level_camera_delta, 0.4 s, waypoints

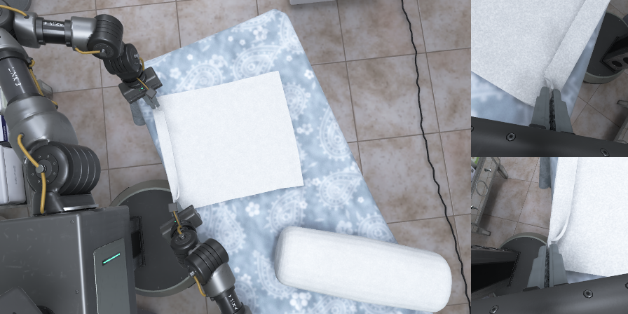R -179 1067 -53, -29 84 46, 84 0 54, 3. L -254 1066 270, 20 92 -34, -86 0 -51, 4. Camera 1872, 0 100 9, 100 0 0

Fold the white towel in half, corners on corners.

R536440510503519502499 L539438503500488500496
